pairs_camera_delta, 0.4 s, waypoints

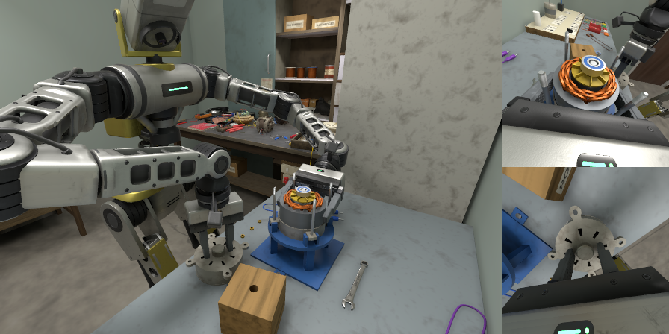R -73 180 543, 2 92 39, -92 17 -36, 42. L 118 94 557, -55 62 -56, -80 -22 56, 102. Base. Camera 426, -2 -92 -39

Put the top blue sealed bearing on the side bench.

R: position x=-1 y=-55 z=-23 rotation rx=+0.2 ry=+0.1 rz=-0.2 | L: position x=+0 y=+5 z=+2 rotation rx=+0.1 ry=-0.1 rz=-0.3 grip=-10 | base forward=-1 left=+0 turn_left=+0.0
